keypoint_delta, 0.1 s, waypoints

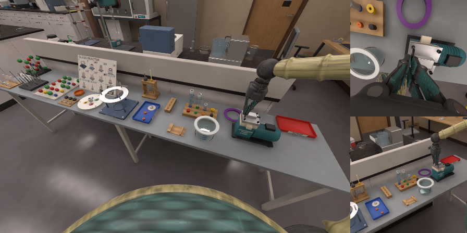R 403 485 524, -3 100 -6, 89 0 -45, 4. Base. Head 0 46. Camera 694, 0 72 70, 100 0 0

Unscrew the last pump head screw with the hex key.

R504502499482499499519499495 B500500500 E502499
